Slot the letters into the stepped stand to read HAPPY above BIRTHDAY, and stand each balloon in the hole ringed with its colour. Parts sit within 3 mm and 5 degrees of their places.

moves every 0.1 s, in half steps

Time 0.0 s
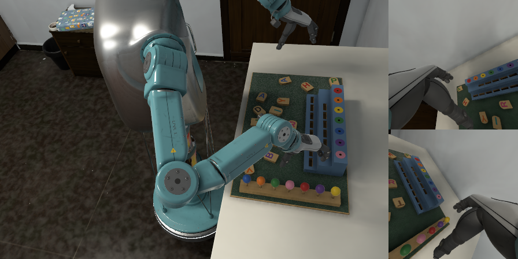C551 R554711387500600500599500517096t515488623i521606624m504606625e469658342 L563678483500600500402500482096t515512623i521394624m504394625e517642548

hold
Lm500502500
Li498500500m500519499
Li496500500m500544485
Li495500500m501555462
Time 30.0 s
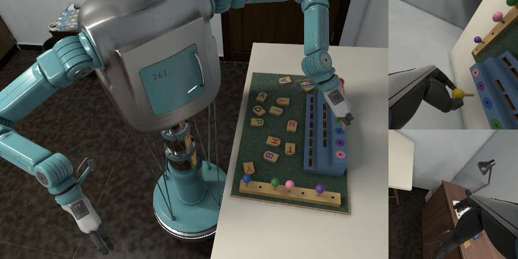C551 R408711340500600500553500415096t515488623i521606624m504606625e335658401 L599718433546587515476496597013t515473624i515435625m507455563e574644515

L538502622496494512500
L537512616494494515500
L535524605490494517500
L526534578490494515500
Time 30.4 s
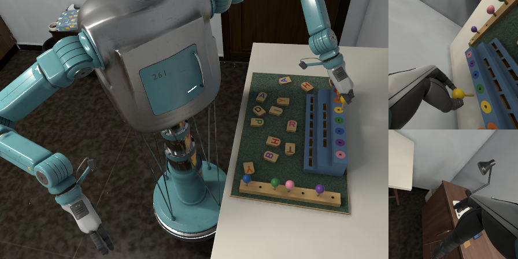C551 R408711340500600500553500415096t515488623i521606624m504606625e335658401 L605721457537592512473498596013t515473624i515435625m507455563e567636533

L514538546495496509500
L506526517
L502510502500500502500
hold
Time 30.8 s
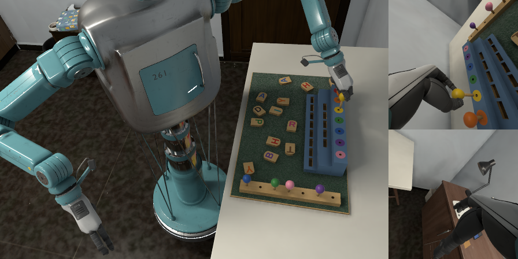C551 R408711340500600500553500415096t515488623i521606624m504606625e335658401 L607726463532594510471500596013t515473624i515435625m507455563e566636535

hold
L500500500
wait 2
L500502500
L498506500502500500500t500487496
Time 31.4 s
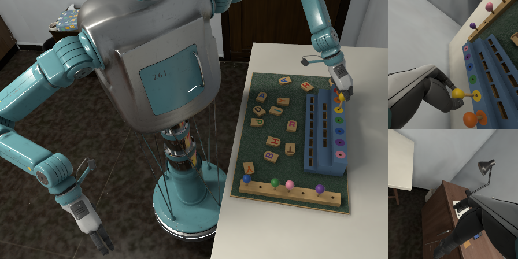C551 R408711340500600500553500415096t515488623i521606624m504606625e335658401 L607726463532594510471500596013t515473624i515435625m507455563e566636535

L498510500504500501500
L498512500504500501500
L498512500
L500512500
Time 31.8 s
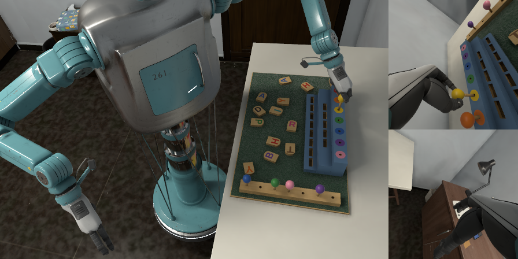C551 R408711340500600500553500415096t515488623i521606624m504606625e335658401 L607728463532594512471498596013t515473624i515435625m507455563e567637534

L500512500
L500512500
L500512502
L500512502
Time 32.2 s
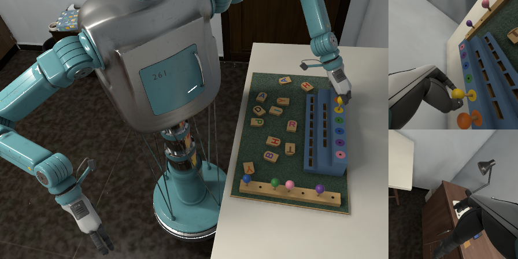C551 R408711340500600500553500415096t515488623i521606624m504606625e335658401 L607731463532594512471497596013t515473624i515435625m507455563e567638532

L500512500
L500510500
hold
hold
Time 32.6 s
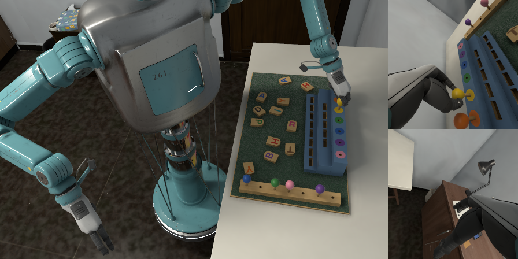C551 R408711340500600500553500415096t515488623i521606624m504606625e335658401 L607733463532594512471498596013t515473624i515435625m507455563e568639532

hold
Lt500493499i501507499
L500502500t499500500i500501500
Lt500501500i500499500
L500498500t500502500i500499500
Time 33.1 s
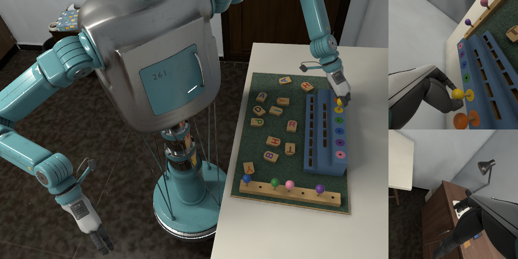C551 R408711340500600500553500415096t515488623i521606624m504606625e335658401 L607733463532594512471497596015t514475624i515433626m507455563e568639531

L500484500t500502500i500498500
L497466496t500503500i500497500
L477456477500506500500t500504500i500494500m500501504
L453458456500510500500t501503500m499500506
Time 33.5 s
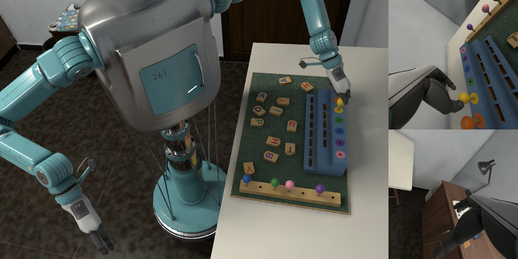C551 R408711340500600500553500415096t515488623i521606624m504606625e335658401 L604726460532594511473498596021t514478624i515429626m507456565e567637534

L432474433500512500500m499500506
L420494421500512500500m500500506
L412506414500512500500m500501504
L412510414498512500500m500501504e525528435
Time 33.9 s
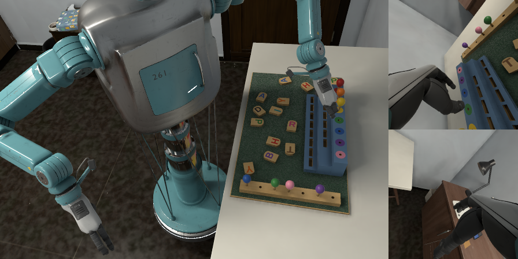C551 R408711340500600500553500415096t515488623i521606624m504606625e335658401 L587725443533594509482498598022t515479624i515427626m506457572e570640527

L412512414498512500500m500500502e524528424
L414514414498512500500e519534416
L412518416500512502500e514538411
L414518416500510502500e508538406
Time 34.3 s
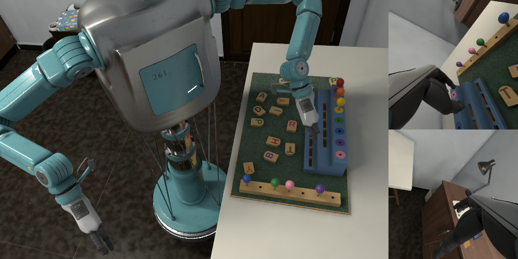C551 R408711340500600500553500415096t515488623i521606624m504606625e335658401 L570728425534594505490498599022t515479624i515427626m506457574e574647510

L414520416498510500500
L412522416498510500500
L412524416498512500500
L414526416498512500500e475540400
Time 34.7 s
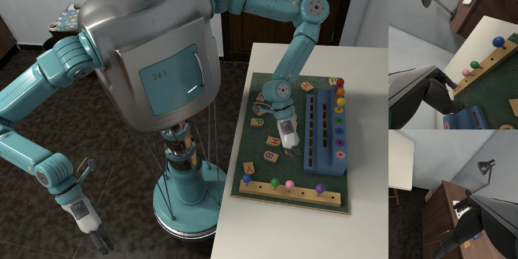C551 R408711340500600500553500415096t515488623i521606624m504606625e335658401 L552733407534594502497499600023t515479624i515427626m506457574e573656490

L418528419498512500500
L425530426498512500500
L441532444500510500500
L461530463500506500500
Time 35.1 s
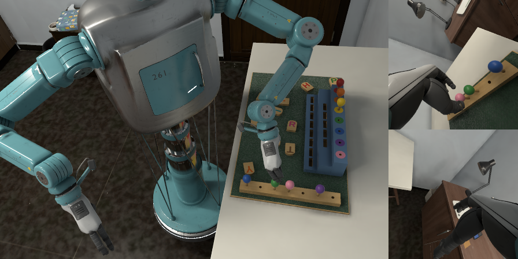C551 R408711340500600500553500415096t515488623i521606624m504606625e335658401 L538739393534594499505499600023t515479624i515427626m506457574e566664472

L480518481
hold
hold
hold
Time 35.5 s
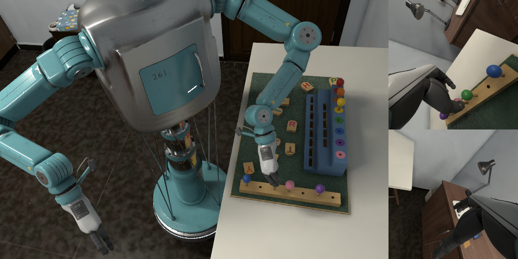C551 R408711340500600500553500415096t515488623i521606624m504606625e335658401 L537741392534594498505500600023t515479624i515427626m506457574e564666469

hold
L502518498
L502536498e492512497
L500542500498502502500e490516497
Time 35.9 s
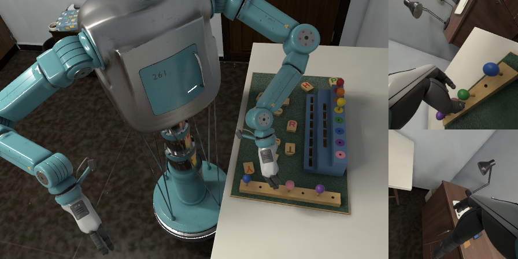C551 R408711340500600500553500415096t515488623i521606624m504606625e335658401 L537744392534594499505500600023t515479624i515427626m506457574e563668469

L500536500
L502522500500500500500
hold
hold
hold
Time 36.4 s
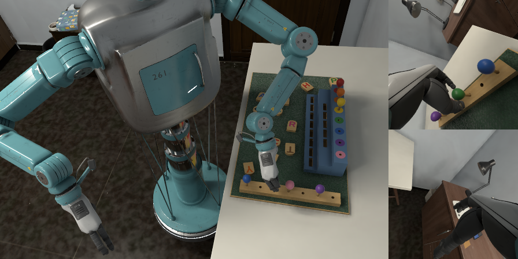C551 R408711340500600500553500415096t515488623i521606624m504606625e335658401 L537749392534594498506500600023t515479624i515427626m506457574e562670469

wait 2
L500502500t500497500i500505499
Lt500495500i500507499
Li500506500
Lt500496500i500504500
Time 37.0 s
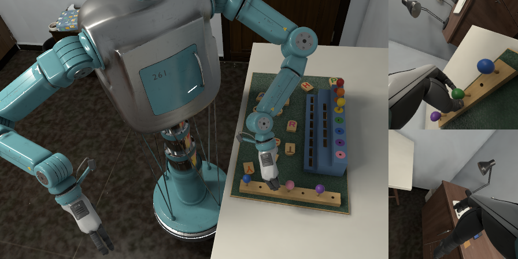C551 R408711340500600500553500415096t515488623i521606624m504606625e335658401 L537749392534594498506500600015t515475624i515432625m507457574e562670469

Lt500496500i500504500
Lt500501500i500501500
Lt500496499i501506499
Lt501491498i502510497m500500497
L500496500t501487497i502513496
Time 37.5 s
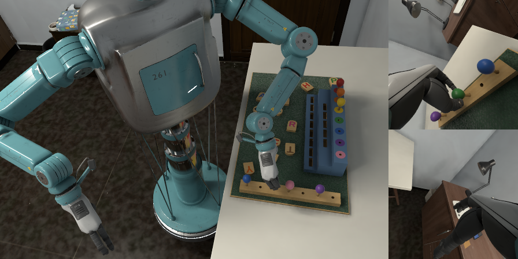C551 R408711340500600500553500415096t515488623i521606624m504606625e335658401 L537749392534594498506500600013t515474624i515435625m507456573e562670469

L500488500m500500497
L500478500t501486497m500500497
L500470500m500500497
L500462500m500500497
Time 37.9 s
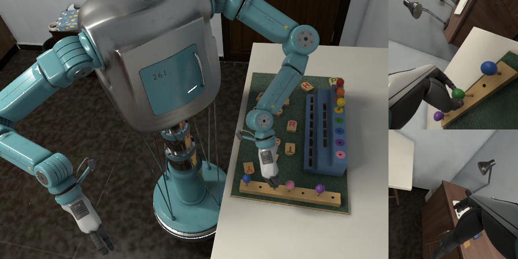C551 R408711340500600500553500415096t515488623i521606624m504606625e335658401 L537745392534594498506500600012t515473624i515435625m507456569e563668469

L505454505m500500497
L527448522500494500500
L557448546500488500500m500500497e537460553
L578456565500486500500e541456574
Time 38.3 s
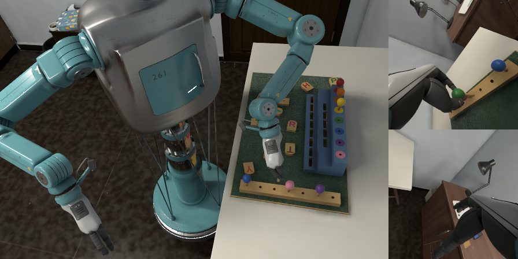C551 R408711340500600500553500415096t515488623i521606624m504606625e335658401 L542735396534594499502501600012t515473624i515435625m507456566e568662475

L587466574500486500500e537456588
L591472576502486500500m500499498e528460592
L591476576502486500500e522460596
L593478577500488500500e512462594
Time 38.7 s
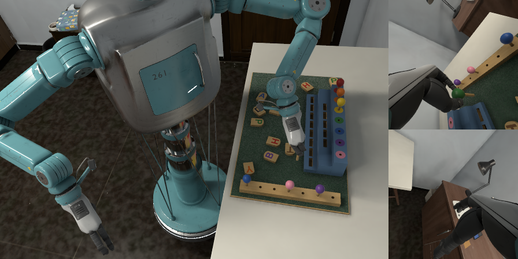C551 R408711340500600500553500415096t515488623i521606624m504606625e335658401 L561729412534594503492500600013t515473624i515435625m507455563e574653494

L593482579500488500500e506458594
L593482579500488500500
L593486579500488500500
L595488579500486498500
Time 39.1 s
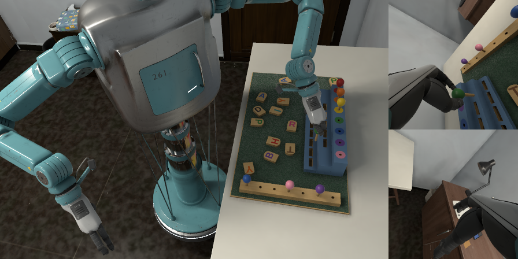C551 R408711340500600500553500415096t515488623i521606624m504606625e335658401 L579725429533594505484500599013t515473624i515435625m507455563e574645513

L595490579502486498500
L591496576502486500500
L586500570500488500500
L567510555500490500500
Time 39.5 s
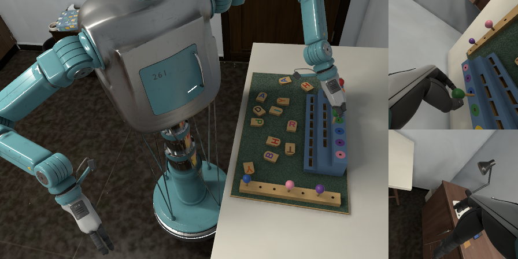C551 R408711340500600500553500415096t515488623i521606624m504606625e335658401 L598724445533594509474500597013t515473624i515435625m507455563e571640526

L545514538500492500500
L522512519
L507504507
hold
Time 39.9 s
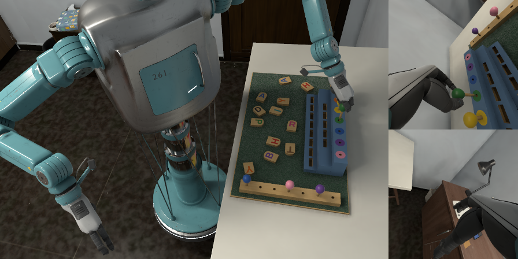C551 R408711340500600500553500415096t515488623i521606624m504606625e335658401 L604726450532594510471500596013t515473624i515435625m507455563e570640528

L500500500
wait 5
L498500500
hold
hold
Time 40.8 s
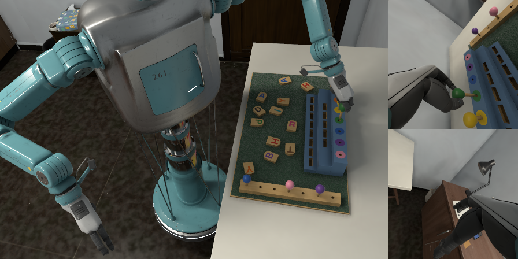C551 R408711340500600500553500415096t515488623i521606624m504606625e335658401 L604726450533594510471500596013t515473624i515435625m507455563e570640528

L500500500
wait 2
L500502500
L500506500
L500512500502500500500t502487496
L500514500
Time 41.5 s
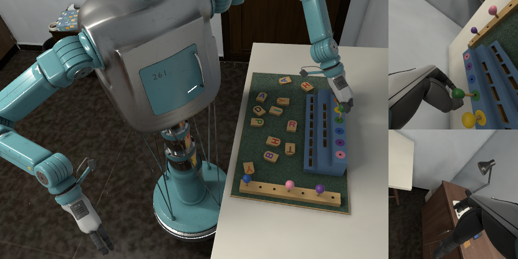C551 R408711340500600500553500415096t515488623i521606624m504606625e335658401 L604728450533594510471499596013t516473624i515435625m507455563e570640527

L500512500
L502510500
L502510500
L500512500
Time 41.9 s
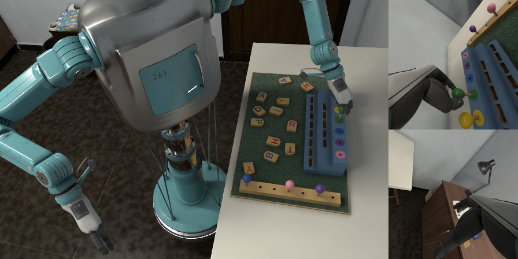C551 R408711340500600500553500415096t515488623i521606624m504606625e335658401 L604730450533594511471499596013t516473624i515435625m507455563e570641526

L498512498
L498512498
L500512500
L502510500
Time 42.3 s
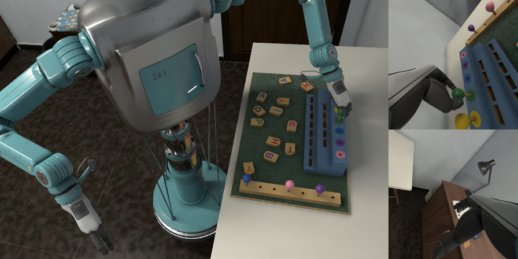C551 R408711340500600500553500415096t515488623i521606624m504606625e335658401 L604733450532594511471499596013t516473624i515435625m507455563e571642525

hold
L500502500
hold
hold
Lt501489498i501510498
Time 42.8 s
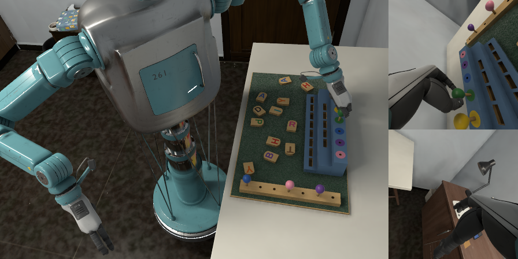C551 R408711340500600500553500415096t515488623i521606624m504606625e335658401 L604733450533594511471499596013t516473624i515435625m507455563e571642524

L500502500t500496499i500504499
Lt500501500i501500500
L500498500i500499500
L500480500t500502500i500499500
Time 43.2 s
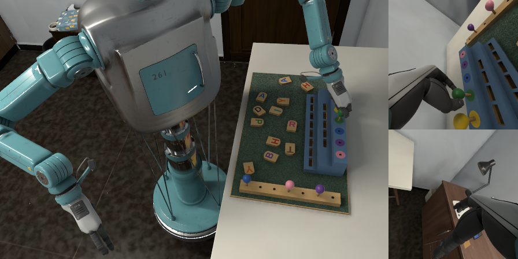C551 R408711340500600500553500415096t515488623i521606624m504606625e335658401 L604733450532594511471499596015t516474624i515433625m507455563e571642524

L494460497t500502500i500498500
L466454481506504499500t500504500i500496500
L433462461510506499500m500501502
L408480446510506497500i500497500m500501506
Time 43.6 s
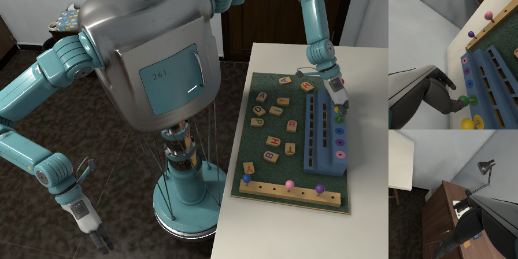C551 R408711340500600500553500415096t515488623i521606624m504606625e335658401 L597725446533593513473496596020t516478624i515430625m507456563e571641525

L395496438508506497500i500498500m500501508e518518442
L389506435t500501500m500501507e518526424
L388508435502504498500i500499500m499500505e515532415
L387514439m499500503e508542408
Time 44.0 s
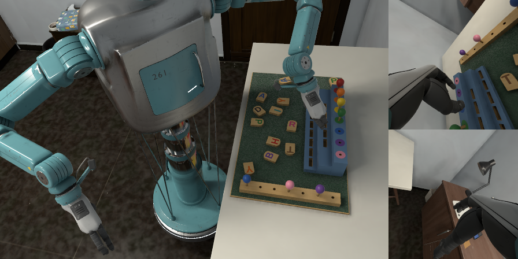C551 R408711340500600500553500415096t515488623i521606624m504606625e335658401 L575725433535592516476493597021t516479624i515428625m507457572e574646511

L389516439500502498500e501546401
L389516437m500499502e492550394
L389518437498500500500e480554390
L389520437e470554391
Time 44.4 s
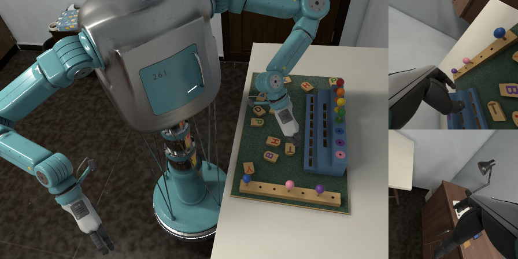C551 R408711340500600500553500415096t515488623i521606624m504606625e335658401 L553729420536592515477493597022t516479624i515427625m506456574e573656490

L391522439496498499500e457556394
L391524437494498501500e447556398
L391526439494496503500e438554405
L395528442494496503500e430552416
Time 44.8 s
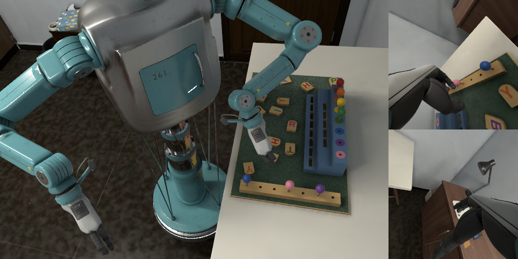C551 R408711340500600500553500415096t515488623i521606624m504606625e335658401 L530734407535593513475496597022t516479624i515427625m506456574e563667468

L402530447492494503500e427546428
L425532458494496503500
L451528471496496503500
L476518487
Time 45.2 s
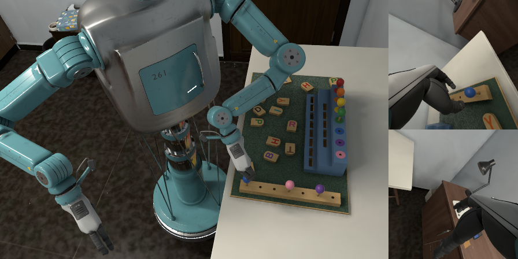C551 R408711340500600500553500415096t515488623i521606624m504606625e335658401 L514740398533594511471499596022t516479624i515427625m506456574e550675457

hold
hold
hold
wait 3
L502500498
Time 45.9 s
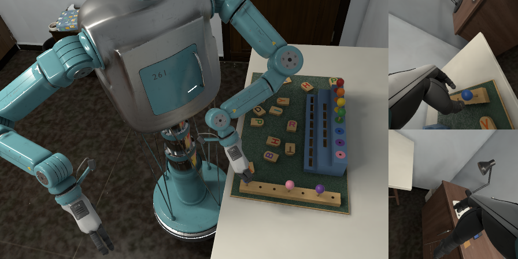C551 R408711340500600500553500415096t515488623i521606624m504606625e335658401 L513741397533594510471500596022t516479624i515427625m506456574e549676456

hold
hold
hold
L500518500
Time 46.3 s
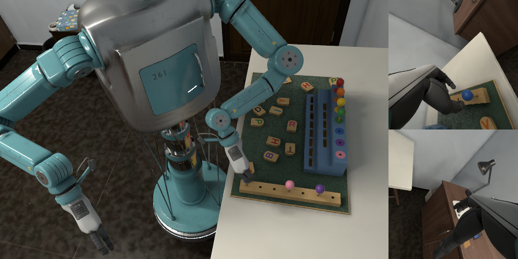C551 R408711340500600500553500415096t515488623i521606624m504606625e335658401 L513741397533594510471500596022t516479624i515427625m506456574e549676456

L502536500
L500542500
L500536500
L500522500498500500500
